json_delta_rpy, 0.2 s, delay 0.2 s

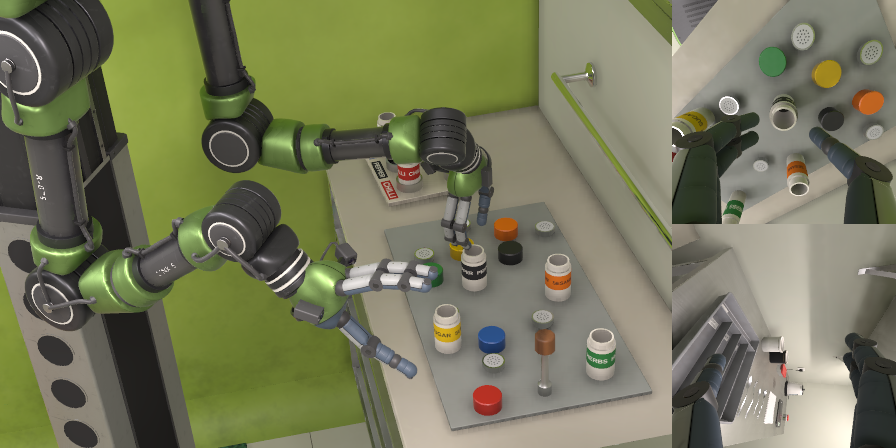R 531 -257 405, 98 -6 -20, 20 -2 98, 126, tips 0 -75 146, 12 74 147, -12 74 147. L 466 319 129, 1 0 -100, 30 95 1, 55, tips 0 37 145, 12 -35 146, -12 -35 146. Base. Camera 836 -1210 1246, -31 76 -57, 95 31 -10

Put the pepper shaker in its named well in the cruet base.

{"left": {"position": {"x": 1.5, "y": -0.2, "z": -24.8}, "grip": 0.44}}
